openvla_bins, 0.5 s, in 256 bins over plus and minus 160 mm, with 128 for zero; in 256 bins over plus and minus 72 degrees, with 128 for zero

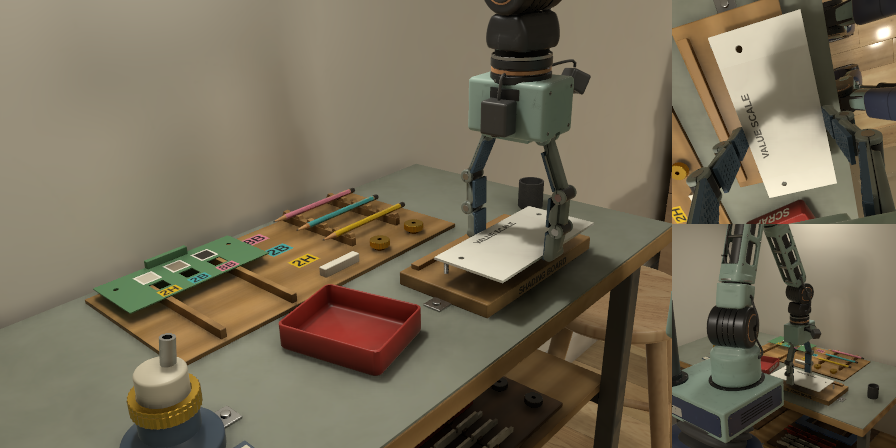R 207 10 805, 6 92 39, 70 24 -68, 89. Base. Camera 396, -6 -92 -39

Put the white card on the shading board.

127 127 134 128 128 128 156 128 128 128
